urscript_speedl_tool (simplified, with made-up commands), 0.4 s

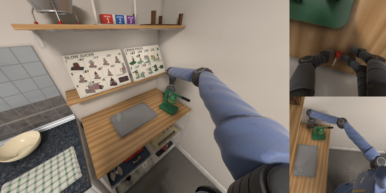R 299 716 960, -1 100 -1, -80 0 59, 34, tips 0 -23 176, 15 46 178, -15 22 179. Base. Camera 1589, 0 58 81, 100 0 0

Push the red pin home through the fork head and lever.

speedl(in_tool([0.006, 0.004, -0.015, 0.00, 0.00, 0.00]), a=5)
rq_move(201)
set_thumb([0.000, 0.008, 0.001])
set_index([0.000, 0.000, 0.000])
set_middle([0.000, 0.000, 0.000])
set_base([0.000, 0.000, 0.000])
